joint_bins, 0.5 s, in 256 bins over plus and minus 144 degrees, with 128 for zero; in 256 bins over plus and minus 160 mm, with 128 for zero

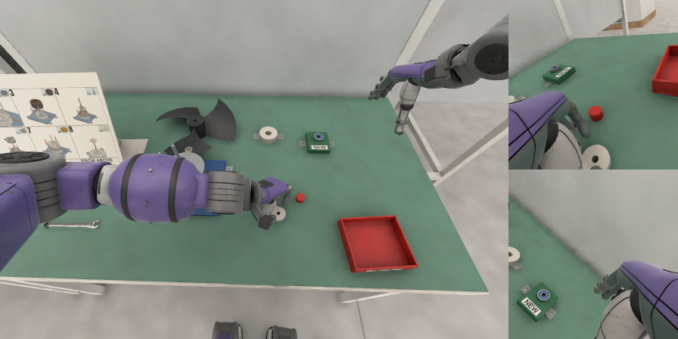R joints 101 66 -88 105 69 -56 33, 528 -265 209, 0 0 -100, 97 23 0, 96, tips 15 -12 123, 21 106 124, 4 106 125, -13 107 122. L joints 69 36 -95 116 24 -50 71, 348 -42 17, -15 -23 -96, -85 53 0, 24, tips 16 -20 106, 17 -73 107, 6 -44 74, -10 -41 66. Torso joints 503. Base. Head 4 55. Camera 115 5 536, 57 4 -82, 8 -100 0

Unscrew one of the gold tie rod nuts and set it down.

128 128 128 128 128 128 128 255 128 128 128 128 128 128 128 128 128 128 128 128 136 130 130 136 138 123 126 36 130 123 128 129 136 128 128 128 129 128 129 129 128 128 128 128 128 128
